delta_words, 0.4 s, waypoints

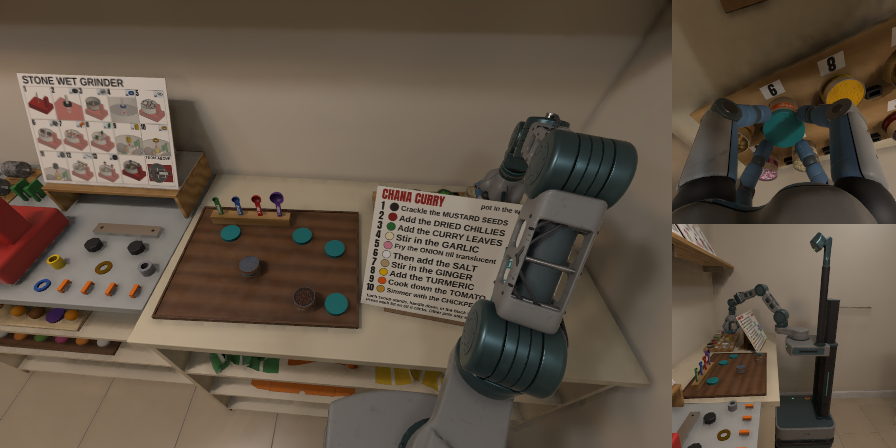R 436 624 610, 6 99 14, -35 -11 93, 52, tips 0 -36 157, 35 0 157, 0 36 157, -36 0 157. Base. Head 5 48. Camera 1566, 0 74 67, 100 0 0

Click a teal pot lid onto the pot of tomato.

R down 6 away 2 tipnear 7 tipleft 3 close 14t500505499i489500496m500488497r511500496 B500500500 E499500
